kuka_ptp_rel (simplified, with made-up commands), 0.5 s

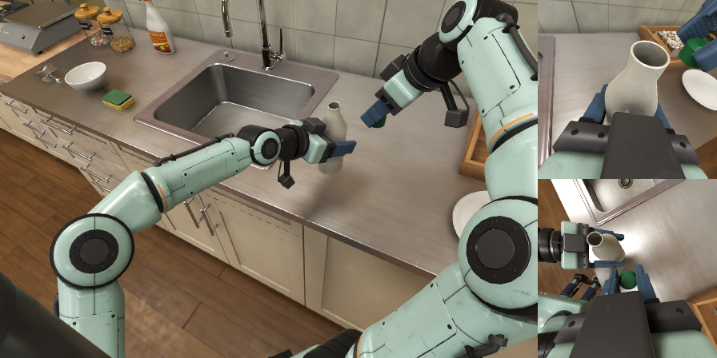R joints -11 -17 -33 83 -1 75 -52, 274 -431 228, 47 17 -87, 34 -94 0, 31. L joints -34 50 32 75 -23 17 -21, 328 -390 138, 17 -87 -45, -98 -19 0, 60. Torso joints 268. Camera -108 -89 621, 63 -18 -76, -38 -92 -10

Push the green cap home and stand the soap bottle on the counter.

R: PTP_REL {A1 -1.31, A2 6.01, A3 8.48, A4 -9.26, A5 -1.90, A6 4.09, A7 10.11}
R: GRIP(0.0)
L: PTP_REL {A1 -0.06, A2 -0.04, A3 -0.06, A4 0.05, A5 -0.01, A6 -0.04, A7 0.06}
L: GRIP(50.3)
